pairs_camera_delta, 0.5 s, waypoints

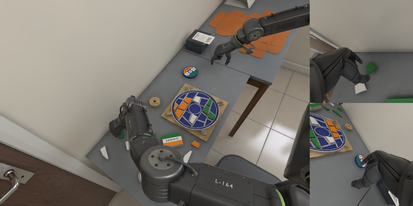R 324 -201 869, 9 55 83, -99 -5 15, 37, tips 12 5 105, 13 73 105, 5 37 62, -8 34 55, -18 33 50. L -154 124 781, 10 53 84, 97 -22 2, 26, tips 13 -13 104, 12 -66 105, 5 -37 62, -8 -34 55, -18 -33 50. Base. Camera 757, -9 -55 -83

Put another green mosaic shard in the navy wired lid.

R: position x=+0 y=+0 z=-1 grip=-1 thumb thumb_x=+0 thumb_y=+0 thumb_z=+0 index index_x=+0 index_y=+0 index_z=+0 middle middle_x=+0 middle_y=+0 middle_z=+0 ring ring_x=+0 ring_y=+0 ring_z=-1 little little_x=+0 little_y=+0 little_z=+0 | L: position x=-10 y=+21 z=+34 rotation rx=-1.7 ry=-2.6 rz=-4.0 thumb thumb_x=+0 thumb_y=+0 thumb_z=+0 middle middle_x=+0 middle_y=+0 middle_z=+0 ring ring_x=+0 ring_y=+0 ring_z=+0 little little_x=+0 little_y=+0 little_z=-1 | base forward=+0 left=+0 turn_left=+0.0
